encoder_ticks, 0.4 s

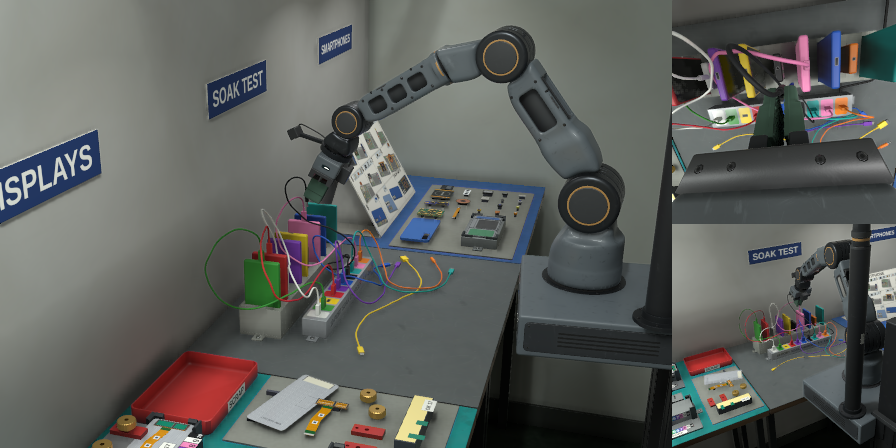R joints 10 28 94 2 31 -9, 620 -94 230, 45 -6 -89, -4 -100 4, 6. Torso joints 576. Base. Camera 199 1641 802, 20 -92 -34, -98 -21 0
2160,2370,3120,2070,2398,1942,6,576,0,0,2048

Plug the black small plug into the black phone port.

2149,2468,3132,2122,2253,1948,0,576,0,0,2048
